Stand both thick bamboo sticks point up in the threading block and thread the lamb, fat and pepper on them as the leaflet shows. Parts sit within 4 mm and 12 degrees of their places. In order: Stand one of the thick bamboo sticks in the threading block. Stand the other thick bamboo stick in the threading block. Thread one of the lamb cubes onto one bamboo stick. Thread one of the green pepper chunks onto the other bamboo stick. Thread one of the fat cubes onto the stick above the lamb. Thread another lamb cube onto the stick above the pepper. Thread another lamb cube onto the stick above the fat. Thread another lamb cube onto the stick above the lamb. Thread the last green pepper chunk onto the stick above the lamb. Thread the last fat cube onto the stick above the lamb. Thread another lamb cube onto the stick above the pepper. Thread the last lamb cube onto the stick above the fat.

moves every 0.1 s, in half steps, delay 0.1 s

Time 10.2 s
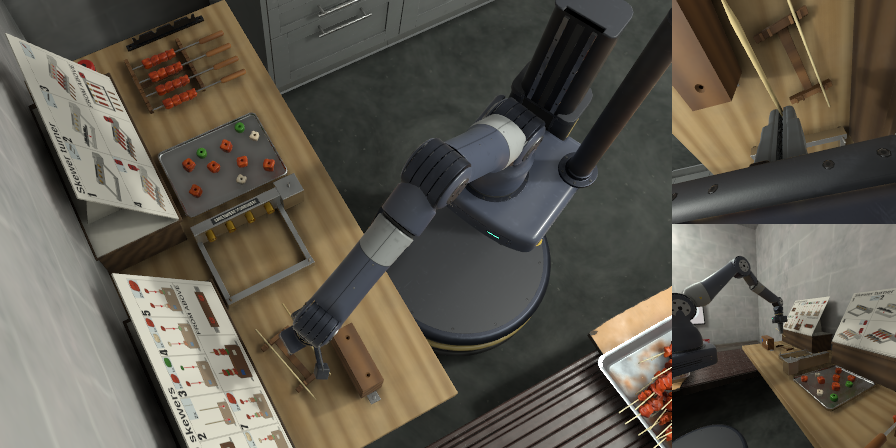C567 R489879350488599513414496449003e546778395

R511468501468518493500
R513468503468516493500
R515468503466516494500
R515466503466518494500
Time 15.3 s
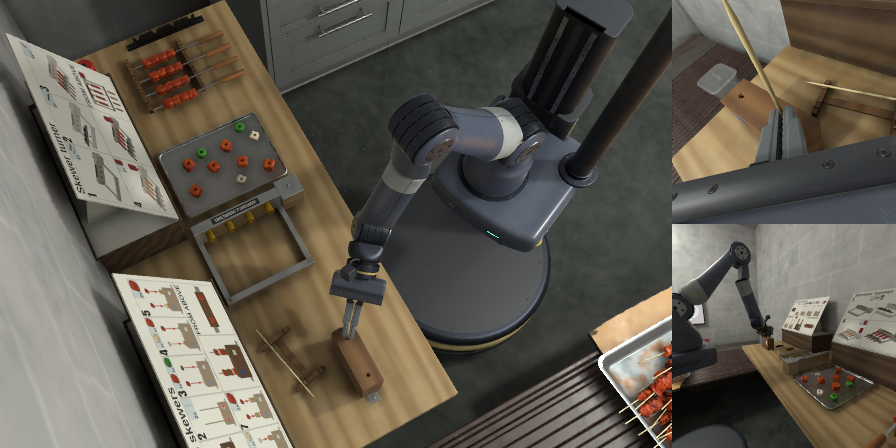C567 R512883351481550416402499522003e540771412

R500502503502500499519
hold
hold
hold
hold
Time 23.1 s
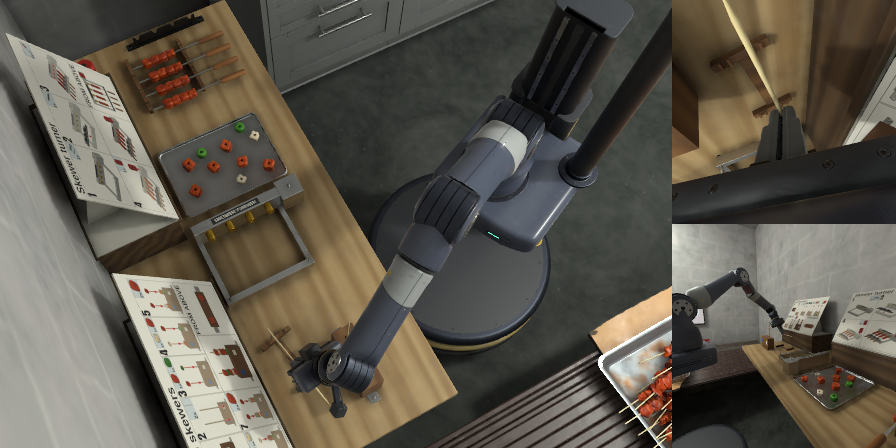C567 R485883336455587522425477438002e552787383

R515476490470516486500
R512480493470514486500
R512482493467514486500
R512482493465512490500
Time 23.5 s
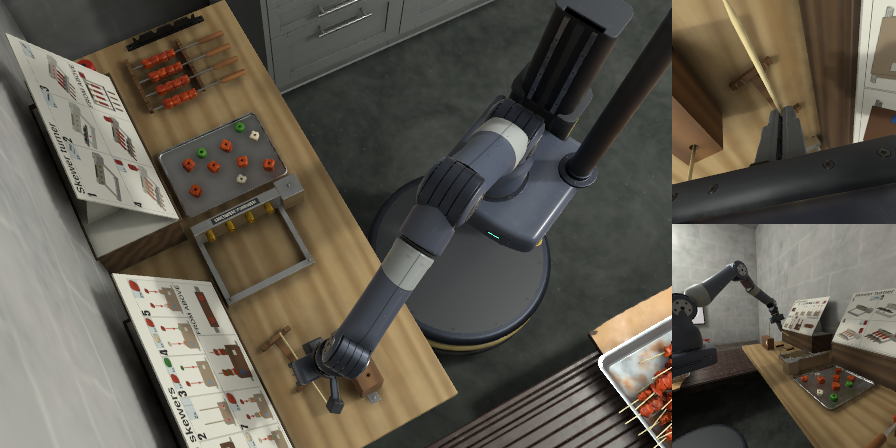C567 R489877333466594508416473453002e552780388

R512482493464510491500
R512484493464508494500
R512484493463508497500
R515482493463510497500
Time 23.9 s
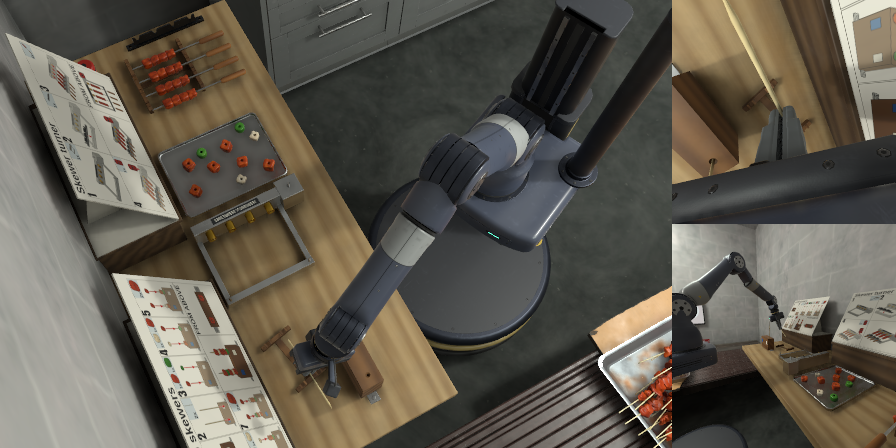C567 R491874331471595485411468468002e553773395

R515480493462510498500
R515480493463512500500
R516478492466514500500
R516478492467516501500
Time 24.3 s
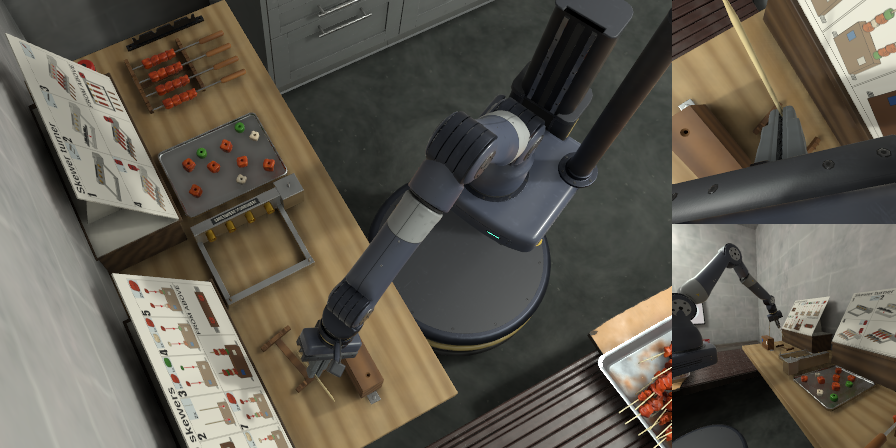C567 R494871329470589465409463483002e556766401

R518478490467518501500
R519476492469520500500
R521476490469522500500
R522476492472522500500
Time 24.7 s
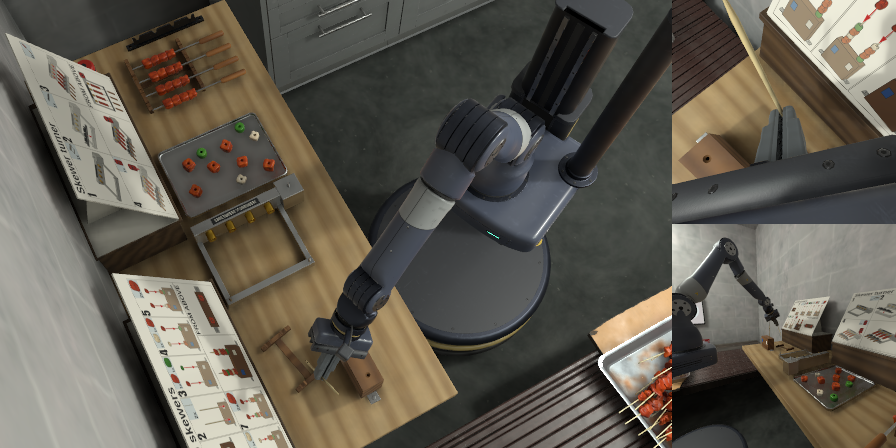C567 R498866326463578448408460505002e559762404

R523476494475524498500
R525474492473526496500
R526478494475528498500
R526480494477530501500
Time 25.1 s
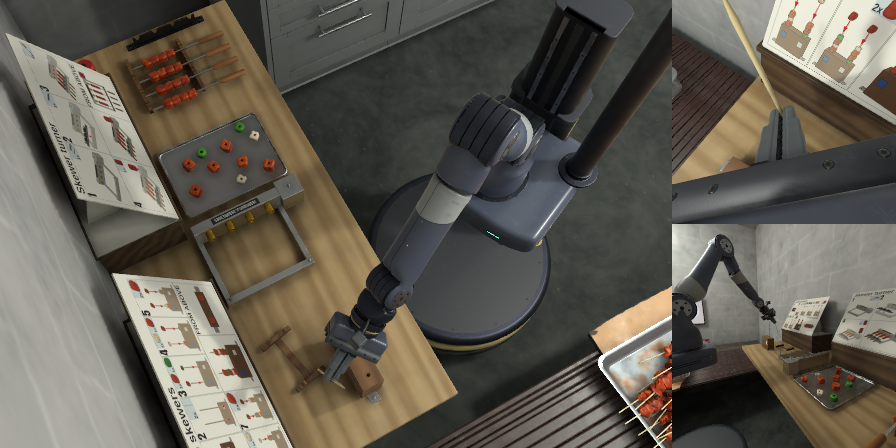C567 R502861324454566441411464529002e564760405

R526480497480530501500
R527480498479532500500
R527482501479532500500
R528486502480532498500
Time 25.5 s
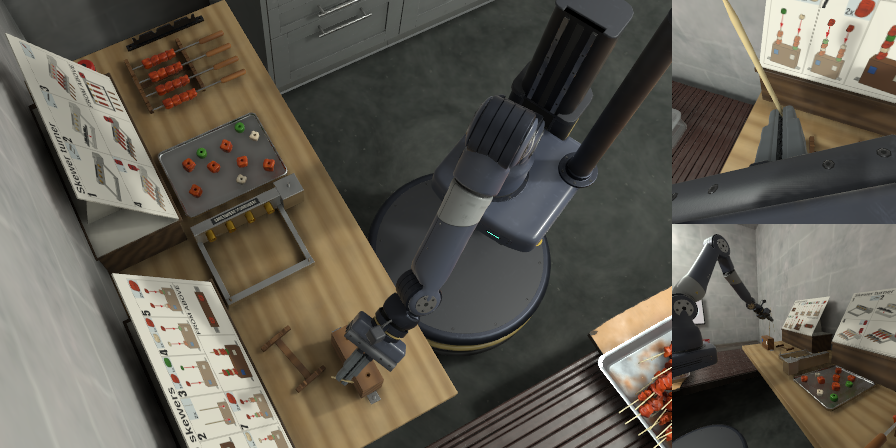C567 R508856323439555443422472556002e570758403

R529488504482532494500
R529490507484532493500
R530492508484532493500
R530496508484532493500
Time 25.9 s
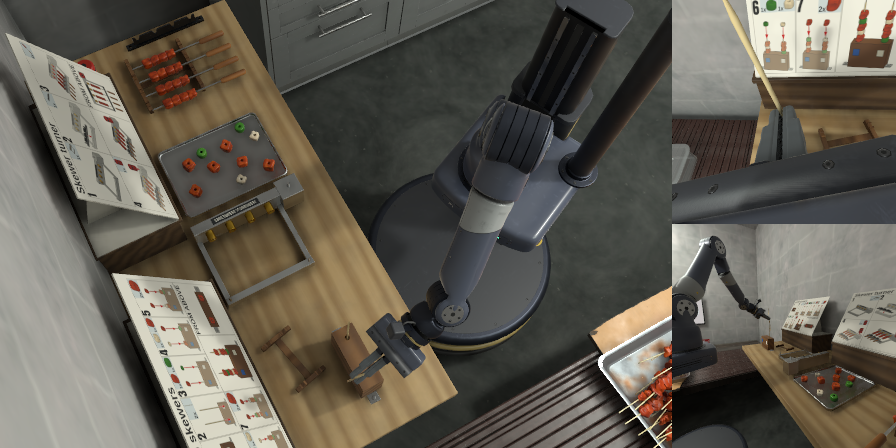C567 R515854323427549452438483577002e577758400

R533498511484532493500
R538504518486532493500
R541510521488528492500
R528518515495518494500
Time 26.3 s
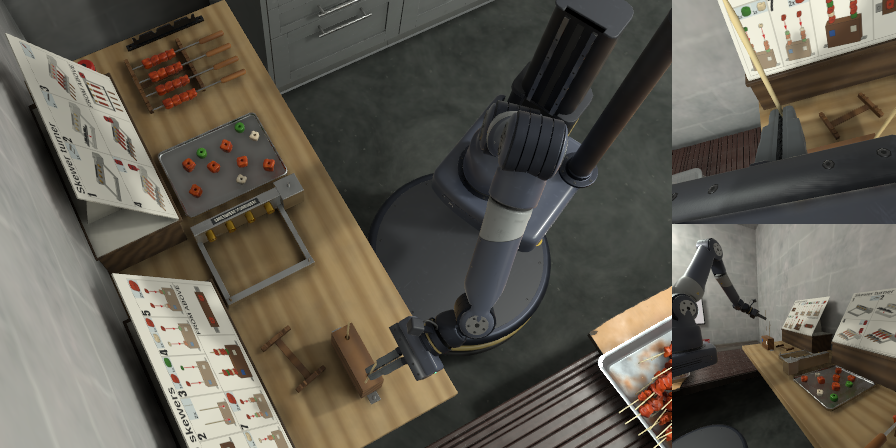C567 R522854326419548465458495591002e582759397

R513520510497508497500
R504514505
hold
R500498503502500499500
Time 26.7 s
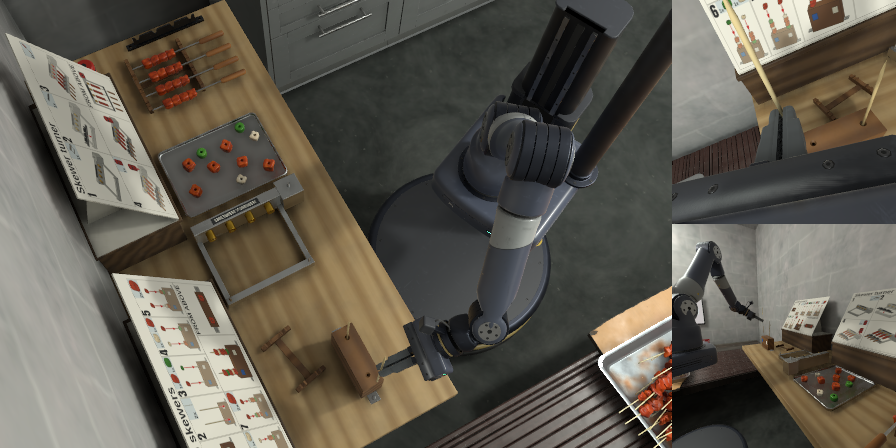C567 R526857328418549471466499594002e585761395

hold
hold
R488500510
R477504519
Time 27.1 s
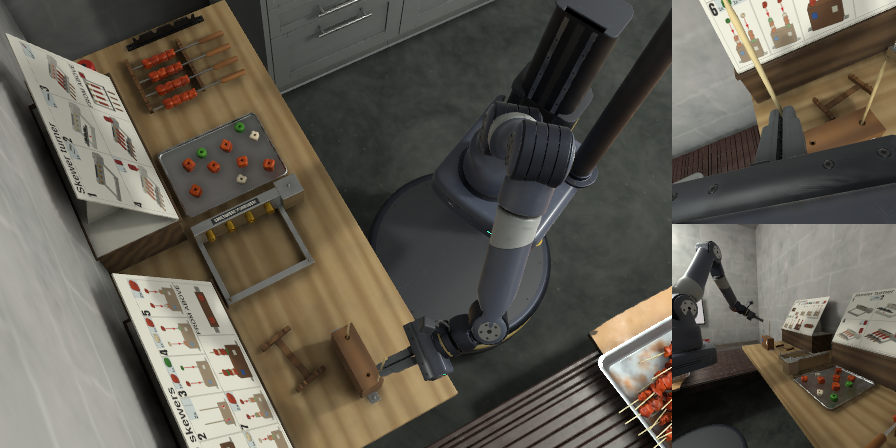C567 R526857328418550471466499594002e585760395

R477512522
R484520518
R491522511
R495524504
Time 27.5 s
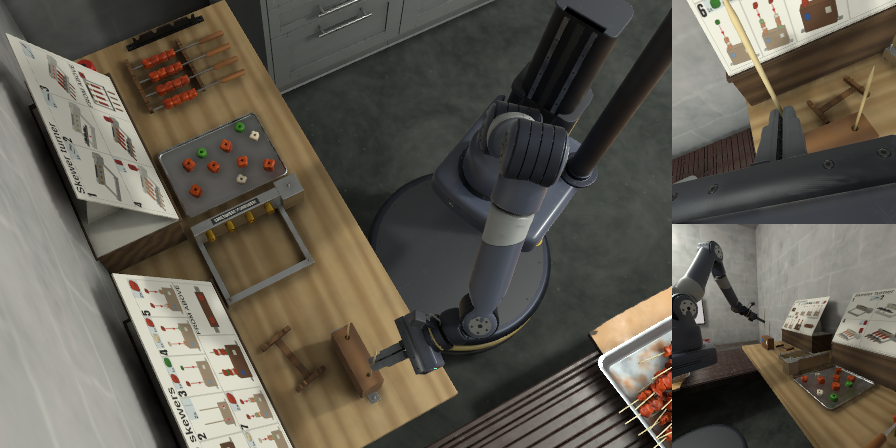C567 R522860331418550471466499594002e582761395

R500524503
R500524503
R500532503
R498544501
